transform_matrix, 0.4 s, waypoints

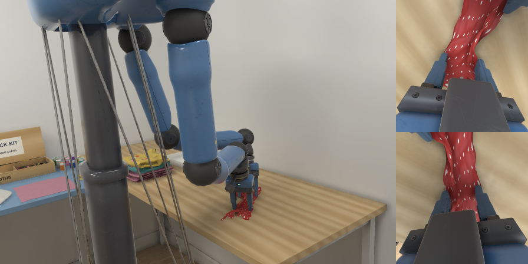R 370 46 816, 15 15 -98, 71 -70 0, 49. L 451 132 816, -11 -18 -98, -86 52 0, 55. Base. Camera -304 -1041 1368, 42 88 -20, 89 -44 -7
right matrix: 0.683 0.715 0.150 0.370 0.698 -0.699 0.152 0.046 0.214 0.000 -0.977 0.816; gripper: 0.049
left matrix: -0.507 -0.855 -0.109 0.451 -0.836 0.519 -0.181 0.132 0.211 -0.001 -0.977 0.816; gripper: 0.055
base: 0.000 0.000 0.000

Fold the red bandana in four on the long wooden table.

right matrix: 0.683 0.715 0.149 0.370 0.698 -0.699 0.151 0.046 0.213 0.001 -0.977 0.812
left matrix: -0.507 -0.855 -0.109 0.451 -0.835 0.519 -0.182 0.131 0.212 -0.001 -0.977 0.811
